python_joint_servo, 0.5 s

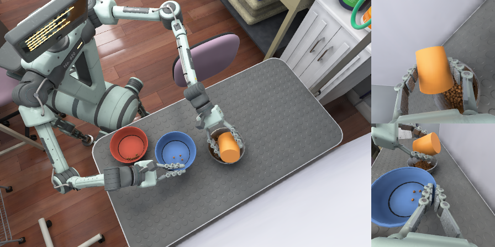R joints 36 38 -3 107 -114 78 -2, 665 -244 937, 69 51 -51, 50 -85 -16, 4. L joints 98 14 -100 72 54 -32 13, 808 -106 952, 76 -47 -44, -64 -50 -58, 72. Torso joints 283. Camera 734 -391 1779, -13 35 -93, 93 37 1
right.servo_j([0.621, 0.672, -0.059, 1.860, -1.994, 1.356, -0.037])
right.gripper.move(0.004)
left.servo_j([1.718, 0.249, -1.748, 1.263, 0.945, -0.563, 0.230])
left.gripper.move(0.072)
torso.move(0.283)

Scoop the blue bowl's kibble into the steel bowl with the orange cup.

right.servo_j([0.679, 0.659, -0.076, 1.549, -1.991, 1.245, -0.254])
right.gripper.move(0.000)
left.servo_j([1.700, 0.350, -1.742, 1.383, 0.747, -0.485, 0.344])
left.gripper.move(0.063)
